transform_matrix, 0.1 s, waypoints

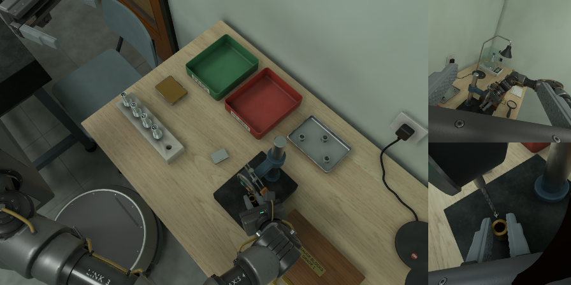R 518 -489 75, 28 70 -66, 93 -37 0, 20. L 406 -97 556, 37 -93 -7, -92 -37 9, 110. Camera 305 -660 1063, 23 34 -91, 75 -66 -6
right matrix: 0.247 0.927 0.281 0.518 0.608 -0.374 0.700 -0.489 0.754 -0.002 -0.657 0.075; gripper: 0.020
left matrix: 0.114 -0.924 0.366 0.406 -0.030 -0.372 -0.928 -0.097 0.993 0.095 -0.070 0.556; gripper: 0.110

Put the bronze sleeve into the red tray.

right matrix: 0.245 0.928 0.281 0.517 0.606 -0.372 0.703 -0.500 0.757 -0.002 -0.654 0.090; gripper: 0.013
left matrix: 0.114 -0.924 0.366 0.406 -0.030 -0.371 -0.928 -0.097 0.993 0.095 -0.070 0.556
